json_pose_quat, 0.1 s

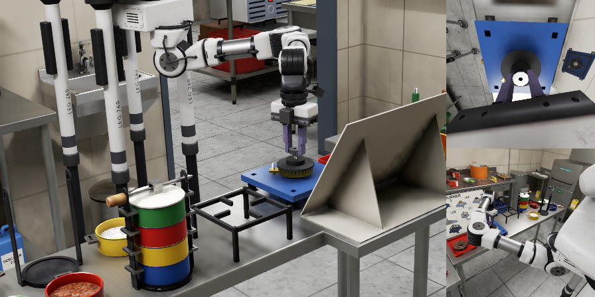R 800 -128 115, 0 -1 -100, 100 7 0, 29. Camera 1888 -1534 760, -65 68 -34, 74 67 -5
{"arm": {"position": [0.800, -0.128, 0.115], "rotation": [0.004, 0.680, 0.733, -0.001], "gripper": 0.029}}

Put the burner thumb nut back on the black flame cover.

{"arm": {"position": [0.800, -0.128, 0.109], "gripper": 0.000}}
